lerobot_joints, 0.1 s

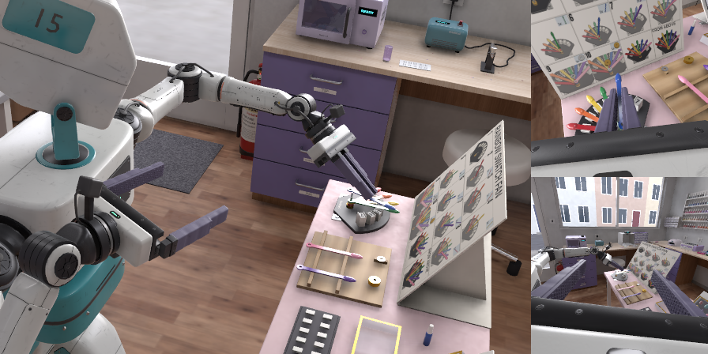R joints 49 64 0 141 -70 49 17, 326 -83 350, 39 92 -7, 91 -40 -12, 128. L joints 72 86 -71 93 -74 38 -21, 588 466 79, 77 -27 -57, -33 -94 0, 9. Torso joints 202. Base. Camera 625 -940 963, -17 83 -53, 96 26 9
{"right_j1.pos": 49.0, "right_j2.pos": 64.0, "right_j3.pos": -0.2, "right_j4.pos": 141.5, "right_j5.pos": -69.8, "right_j6.pos": 48.9, "right_j7.pos": 17.3, "right_grip.pos": 100, "left_j1.pos": 72.4, "left_j2.pos": 86.5, "left_j3.pos": -71.1, "left_j4.pos": 93.2, "left_j5.pos": -74.0, "left_j6.pos": 38.4, "left_j7.pos": -20.6, "left_grip.pos": 7, "t1.pos": 202.2, "forward.pos": 0.0, "left.pos": 0.0, "turn_left.pos": 0.0}

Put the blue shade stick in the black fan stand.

{"right_j1.pos": 49.0, "right_j2.pos": 64.0, "right_j3.pos": -0.2, "right_j4.pos": 141.4, "right_j5.pos": -69.8, "right_j6.pos": 48.9, "right_j7.pos": 17.2, "right_grip.pos": 100, "left_j1.pos": 71.6, "left_j2.pos": 85.3, "left_j3.pos": -70.9, "left_j4.pos": 89.2, "left_j5.pos": -69.0, "left_j6.pos": 39.2, "left_j7.pos": -27.6, "left_grip.pos": 0, "t1.pos": 202.2, "forward.pos": 0.0, "left.pos": 0.0, "turn_left.pos": 0.0}
